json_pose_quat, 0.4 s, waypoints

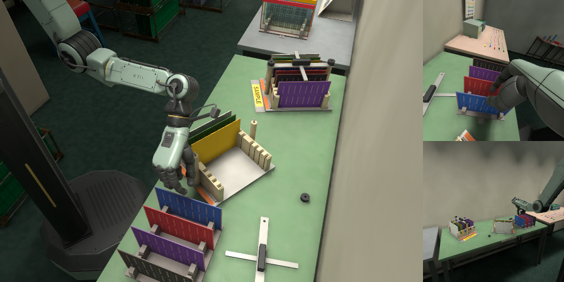R 266 -584 187, 10 -33 -94, -92 -40 5, 4, tips 20 40 149, 22 73 150, 8 53 90, -13 49 80. Base. Camera 64 -1045 901, 36 58 -73, 85 -53 -1
{"arm": {"position": [0.266, -0.584, 0.187], "rotation": [0.113, 0.826, -0.536, 0.132], "gripper": 0.004, "thumb": [0.020, 0.040, 0.149], "index": [0.022, 0.073, 0.150], "middle": [0.008, 0.053, 0.090], "ring": [-0.013, 0.049, 0.080]}, "base": [0.000, 0.000, 0.000]}

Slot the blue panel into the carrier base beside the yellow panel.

{"arm": {"position": [0.259, -0.591, 0.171], "rotation": [0.116, 0.823, -0.541, 0.129], "index": [0.022, 0.072, 0.150], "middle": [0.008, 0.053, 0.089], "ring": [-0.013, 0.048, 0.080]}, "base": [-0.001, 0.000, 0.001]}
